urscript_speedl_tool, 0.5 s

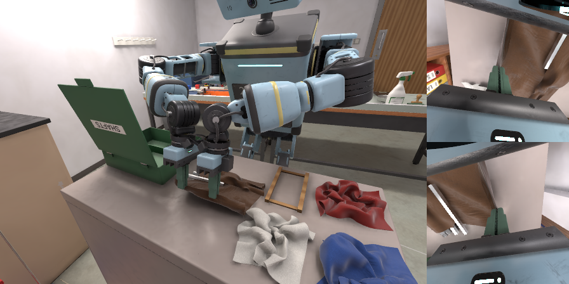R -109 359 464, -10 98 -18, -47 -21 -86, 2. L -17 359 420, -10 98 -18, 47 21 86, 2. Base. Camera 420, -2 44 90, 100 5 0

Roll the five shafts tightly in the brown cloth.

speedl(in_tool([-0.003, 0.004, 0.022, 0.01, 0.00, 0.00]), a=5) # right
rq_move(246) # right
speedl(in_tool([0.004, -0.007, 0.021, -0.02, 0.00, 0.00]), a=5) # left
rq_move(255) # left
set_base([0.000, 0.000, 0.000])
